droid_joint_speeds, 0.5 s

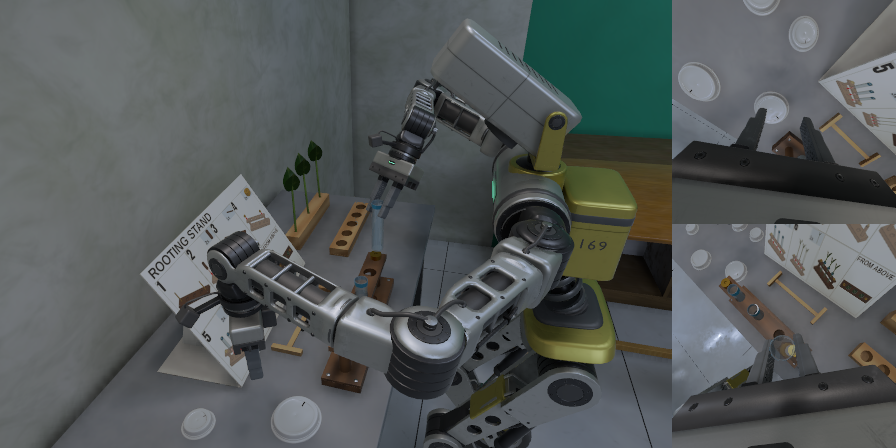R joints 107 33 -84 129 -93 67 46, 349 18 240, 33 47 -82, 82 -57 0, 27. L joints 96 64 -88 82 -88 98 -132, 474 410 155, 0 0 -100, 49 -87 0, 48. Torso joints 354. Base. Camera 171 854 722, 27 -81 -52, -96 -29 -4

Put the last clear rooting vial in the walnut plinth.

[-0.03, -0.06, -0.01, 0.04, -0.03, -0.03, 0.00, 0.79, 0.00, 0.00, 0.00, 0.00, 0.00, 0.00, 0.00, 0.56, 0.000, 0.000, 0.000, 0.000]
